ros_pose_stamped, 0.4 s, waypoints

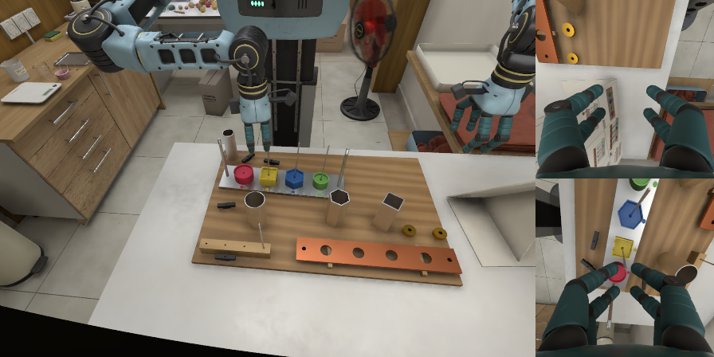R 337 -22 164, 5 2 -100, 96 26 5, 15, tips 19 -15 131, 19 16 132, -19 15 131, -19 -15 132. L 294 452 195, 0 0 -100, -100 -10 0, 55, tips 18 36 130, 19 -36 131, -19 -36 131, -19 36 131. Base. Camera 816 97 608, -63 -14 -76, -16 99 -4
right_pose: {position: {x: 0.3368, y: -0.0224, z: 0.1641}, orientation: {x: 0.606, y: 0.795, z: 0.023, w: 0.014}}
right_gripper: {position: 0.0151}
right_thumb: {thumb_x: 0.0185, thumb_y: -0.0155, thumb_z: 0.1312}
right_index: {index_x: 0.0186, index_y: 0.0158, index_z: 0.1317}
right_middle: {middle_x: -0.0186, middle_y: 0.0152, middle_z: 0.1314}
right_ring: {ring_x: -0.0186, ring_y: -0.0149, ring_z: 0.1317}
left_pose: {position: {x: 0.2942, y: 0.4516, z: 0.1947}, orientation: {x: -0.741, y: 0.671, z: 0.000, w: 0.000}}
left_gripper: {position: 0.0555}
left_thumb: {thumb_x: 0.0181, thumb_y: 0.0359, thumb_z: 0.1304}
left_index: {index_x: 0.0186, index_y: -0.0358, index_z: 0.1307}
left_middle: {middle_x: -0.0186, middle_y: -0.0359, middle_z: 0.1307}
left_ring: {ring_x: -0.0186, ring_y: 0.0355, ring_z: 0.1309}
base: {forward: 0.0000, left: 0.0000, turn_left: 0.000}

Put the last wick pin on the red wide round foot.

right_pose: {position: {x: 0.3589, y: -0.0194, z: 0.1905}, orientation: {x: 0.603, y: 0.798, z: 0.020, w: 0.010}}
right_gripper: {position: 0.0158}
right_thumb: {thumb_x: 0.0185, thumb_y: -0.0158, thumb_z: 0.1312}
right_index: {index_x: 0.0186, index_y: 0.0154, index_z: 0.1317}
right_middle: {middle_x: -0.0186, middle_y: 0.0161, middle_z: 0.1314}
right_ring: {ring_x: -0.0186, ring_y: -0.0159, ring_z: 0.1317}
left_gripper: {position: 0.0558}
left_thumb: {thumb_x: 0.0181, thumb_y: 0.0360, thumb_z: 0.1304}
left_index: {index_x: 0.0186, index_y: -0.0361, index_z: 0.1307}
left_middle: {middle_x: -0.0186, middle_y: -0.0364, middle_z: 0.1307}
left_ring: {ring_x: -0.0186, ring_y: 0.0358, ring_z: 0.1309}
base: {forward: -0.0001, left: 0.0001, turn_left: 0.000}
